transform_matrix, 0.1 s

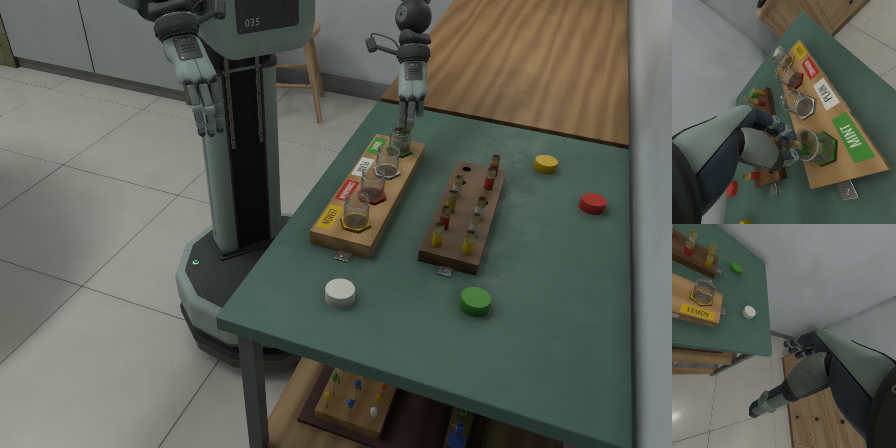R 492 -264 231, 0 0 -100, 100 0 0, 81, tips 13 -10 103, 18 89 104, 3 90 105, -11 90 102. L 449 155 100, 1 7 -100, -85 52 3, 11, tips 13 -26 105, 20 -49 105, 6 -50 105, -9 -34 52. Base. Camera 1320 -500 667, -69 39 -61, 48 88 3
right matrix: 0.000 1.000 -0.002 0.492 1.000 0.000 0.001 -0.264 0.001 -0.002 -1.000 0.231; gripper: 0.081; thumb: 0.013 -0.010 0.103; index: 0.018 0.089 0.104; middle: 0.003 0.090 0.105; ring: -0.011 0.090 0.102
left matrix: -0.519 -0.855 0.009 0.449 -0.852 0.519 0.069 0.155 -0.064 0.029 -0.998 0.100; gripper: 0.011; thumb: 0.013 -0.026 0.105; index: 0.020 -0.049 0.105; middle: 0.006 -0.050 0.105; ring: -0.009 -0.034 0.052
base: 0.000 0.000 0.000

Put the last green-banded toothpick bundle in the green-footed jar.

right matrix: 0.000 1.000 -0.003 0.492 1.000 0.000 0.001 -0.264 0.001 -0.003 -1.000 0.231
left matrix: -0.519 -0.855 0.009 0.449 -0.852 0.519 0.070 0.155 -0.065 0.028 -0.998 0.100; gripper: 0.000; thumb: 0.013 -0.030 0.104; index: 0.020 -0.047 0.104; middle: 0.005 -0.048 0.105; ring: -0.009 -0.034 0.051
